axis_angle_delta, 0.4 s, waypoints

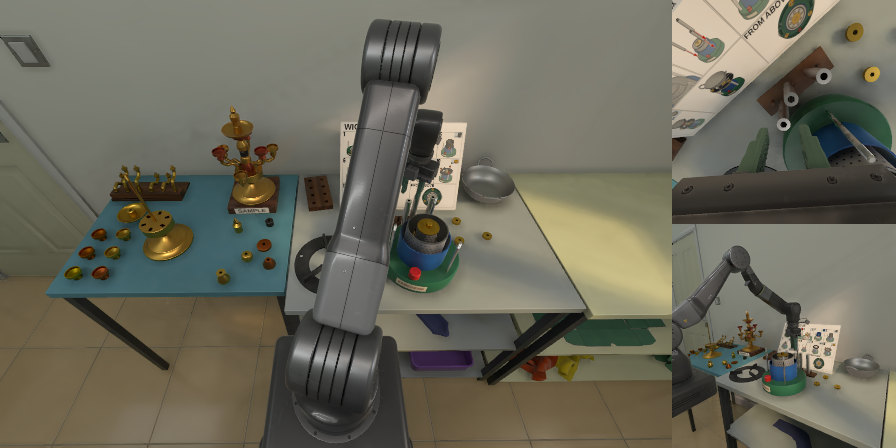R 612 -232 940, -1 0 -100, -59 -81 1, 36. Base. Head 0 48. Camera -88 -1 1575, 67 0 -75, 0 -100 0

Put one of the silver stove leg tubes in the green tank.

position: -0.1 0.1 -5.8; rotation: 0.09 -0.73 0.68 0.8
base: 0.0 0.0 0.0
